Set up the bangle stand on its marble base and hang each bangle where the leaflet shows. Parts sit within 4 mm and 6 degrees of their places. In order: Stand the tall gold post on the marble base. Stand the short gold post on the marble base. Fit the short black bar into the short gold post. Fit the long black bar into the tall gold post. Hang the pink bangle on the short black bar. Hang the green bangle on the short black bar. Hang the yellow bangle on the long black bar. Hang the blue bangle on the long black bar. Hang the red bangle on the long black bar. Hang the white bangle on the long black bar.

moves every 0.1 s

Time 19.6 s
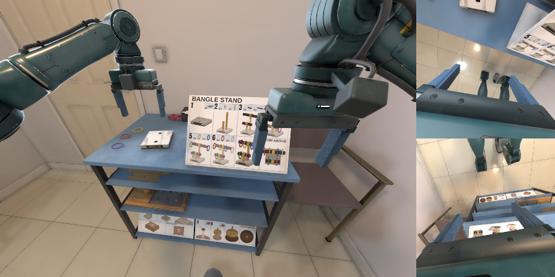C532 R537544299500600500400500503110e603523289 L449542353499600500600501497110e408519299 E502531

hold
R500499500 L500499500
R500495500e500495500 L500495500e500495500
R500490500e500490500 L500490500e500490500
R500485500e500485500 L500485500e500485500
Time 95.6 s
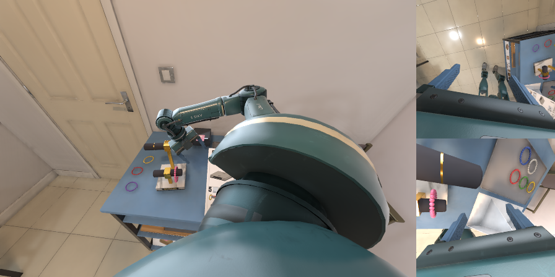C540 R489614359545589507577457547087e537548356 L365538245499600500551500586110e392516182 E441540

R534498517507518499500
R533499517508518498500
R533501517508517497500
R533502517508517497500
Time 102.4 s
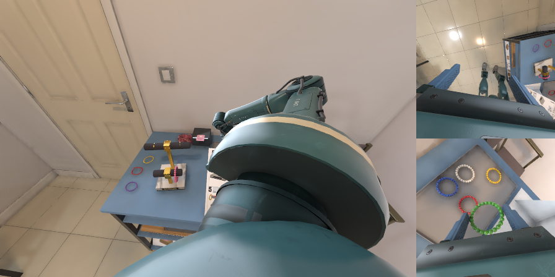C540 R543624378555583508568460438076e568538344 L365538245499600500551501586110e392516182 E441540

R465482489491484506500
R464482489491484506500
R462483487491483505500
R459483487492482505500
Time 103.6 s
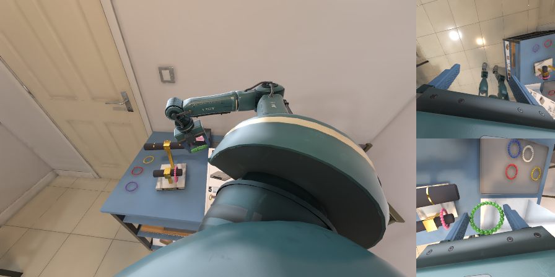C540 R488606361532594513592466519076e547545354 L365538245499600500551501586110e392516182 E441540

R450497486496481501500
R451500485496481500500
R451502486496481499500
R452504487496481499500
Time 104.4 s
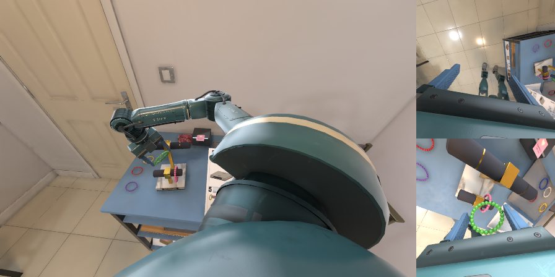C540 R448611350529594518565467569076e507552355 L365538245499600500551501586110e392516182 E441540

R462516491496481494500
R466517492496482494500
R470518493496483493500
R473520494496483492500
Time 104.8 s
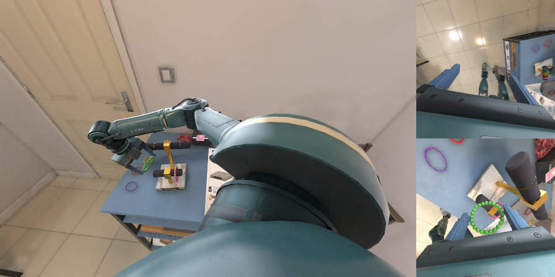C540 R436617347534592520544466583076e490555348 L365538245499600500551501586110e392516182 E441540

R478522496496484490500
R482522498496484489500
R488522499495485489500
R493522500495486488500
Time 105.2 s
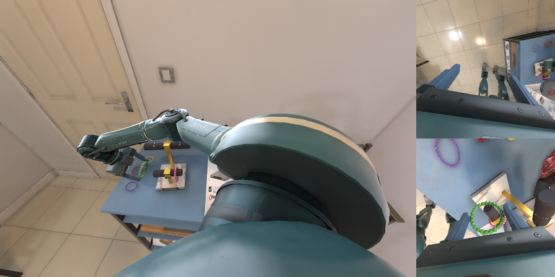C540 R427627346544587523515468593076e476559338 L365538245499600500551501586110e392516182 E441540

R499522502495487488500
R504522503495488488500
R507520504496491490500
R509516504497494493500
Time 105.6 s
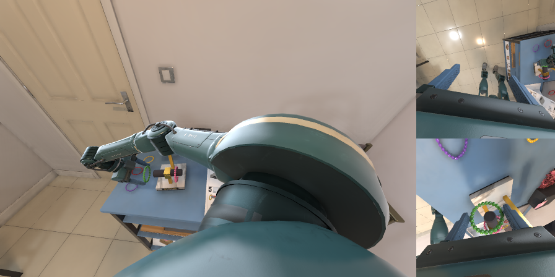C540 R429635348554581525497473596076e469564328 L365538245499600500551501586110e392516182 E441540

R508511503
R505505502
R501502501500500500500
R500500500
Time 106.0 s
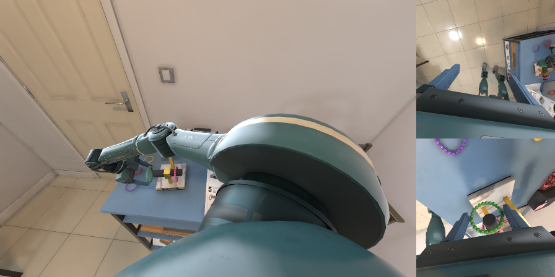C540 R431638349555579525494474596076e469566328 L365538245499600500551501586110e392516182 E441540

hold
hold
hold
R510501502
R521501504500500499500
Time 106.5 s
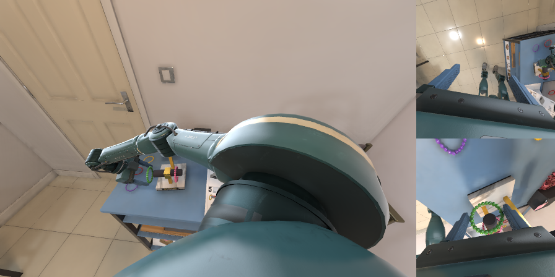C540 R431638348555579525494474596076e471566330 L365538245499600500551501586110e392516182 E441540

R526501505
R523502503
R515504501
R508506500
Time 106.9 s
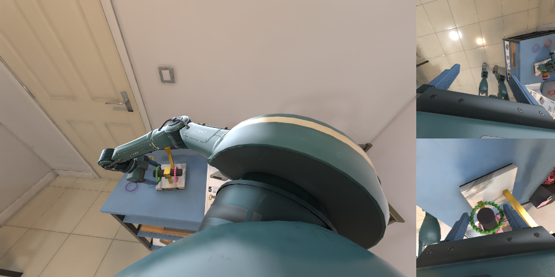C540 R442639350556579525493474596076e479566337 L365538245499600500551501586110e392516182 E441540

R503505500
hold
hold
hold
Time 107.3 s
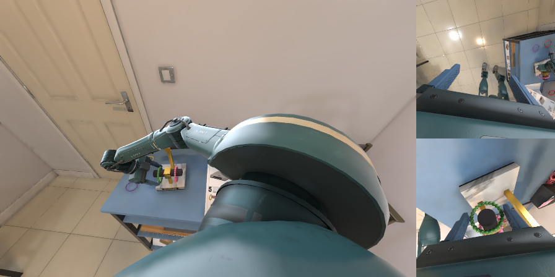C540 R442641350556579525493474596076e479566338 L365538245499600500551501586110e392516182 E441540

R500500500500500500511
hold
hold
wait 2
R499499500
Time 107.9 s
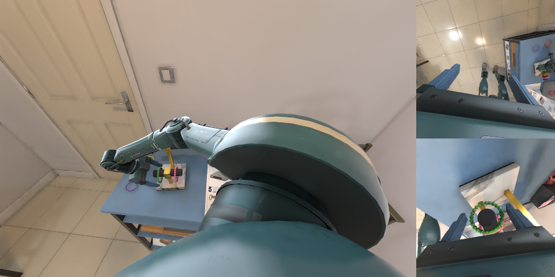C540 R442641350556579525493474596087e479566338 L365538245499600500551501586110e392516182 E441540

R496494498
R490485495500500501500
R490481494501503504500
R497482495502508509500
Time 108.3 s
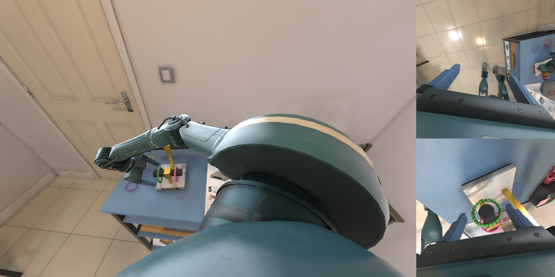C540 R440637349555579525494474596087e479564338 L365538245499600500551501586110e392516182 E441540

R507483497503513512500
R515481498503515512500
R521479500503515511500
R526478501504516509500
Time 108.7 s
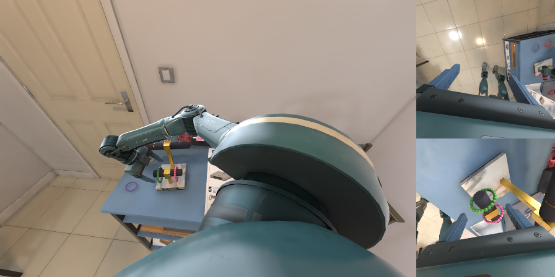C540 R443629347545587519516471594087e491560347 L365538245499600500551501586110e392516182 E441540

R531478503504517508500
R534478506504517506500
R538478508504518505500
R540480509504518504500
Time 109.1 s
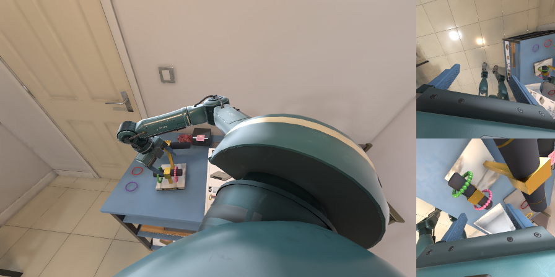C540 R459618349539591514545468583087e509555355 L365538245499600500551500586110e392516182 E441540

R542481512505518503500
R543483513505518502500
R544486514505518501500
R545489516506519500500
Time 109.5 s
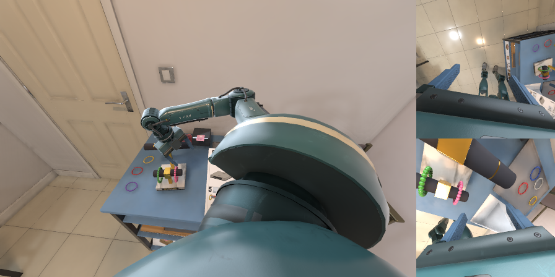C540 R477611354538592510567465566087e529550357 L365538245500600500551500586110e392516182 E441540

R544491517506518500500
R544493517507518499500
R543495517507518498500
R543497517507517498500
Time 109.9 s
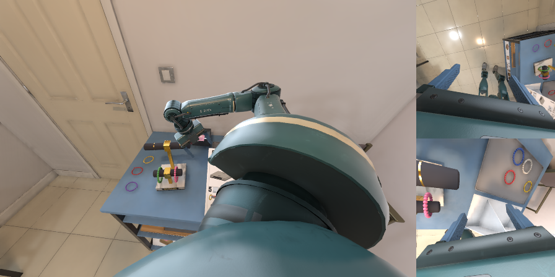C540 R493608360540591509580460545087e546546354 L365538245499600500551500586110e392516182 E441540

R543499517508517498500
R542501516508517497500
R541503516508517497500
R541505516509517497500
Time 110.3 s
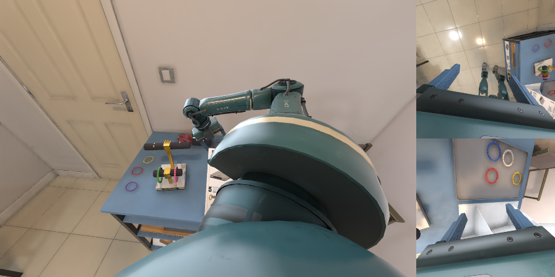C540 R513608368546588508587453515087e559542349 L365538245499600500551500586110e392516182 E441540

R540506515510516497500
R539508514510516496500
R538509514510516496500
R537511513510516496500
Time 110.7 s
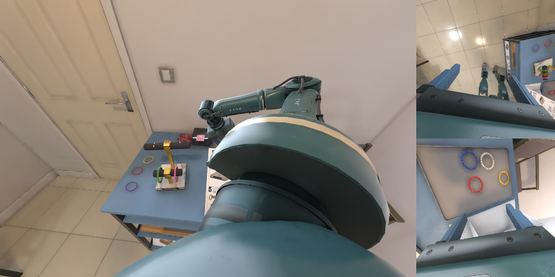C540 R528611374552585509585449491087e566538345 L365538245499600500551500586110e392516182 E441540

R536512511510516497500
R534512510511515497500e510499494
R534513509511515496500
R532514509511515496500
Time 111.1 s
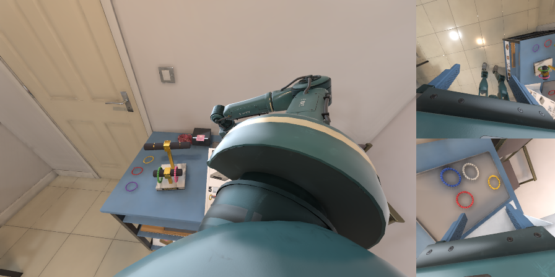C540 R543616378558581509578448464087e570537342 L365538245499600500551501586110e392516182 E441540

R533515508511515496500
R531516508512514496500
R530517506512514496500
R528517505513514496500
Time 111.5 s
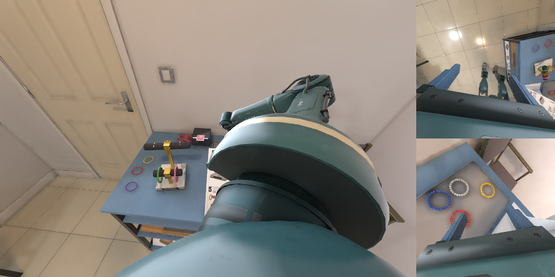C540 R557622382565576509564452440087e571537342 L365538245499600500551501586110e392516182 E441540

R527517505513513496500
R527518505513513496500
R526519503513513496500
R525519502513513496500
